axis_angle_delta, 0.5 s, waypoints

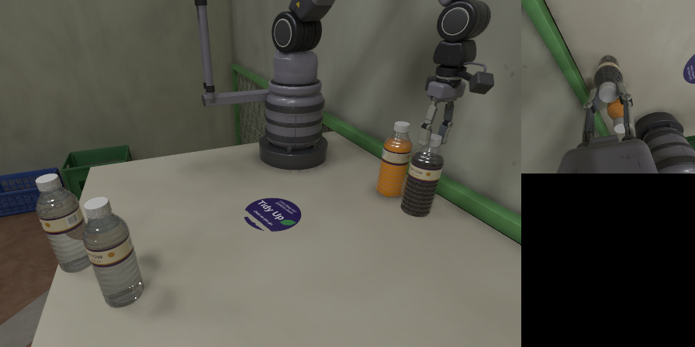R 359 139 922, 0 0 -100, 0 -100 0, 29. Camera 796 -336 1142, -85 25 -47, 29 96 -2

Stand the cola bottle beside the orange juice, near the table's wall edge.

position: 0.0 0.0 -0.1; gripper: 6.2
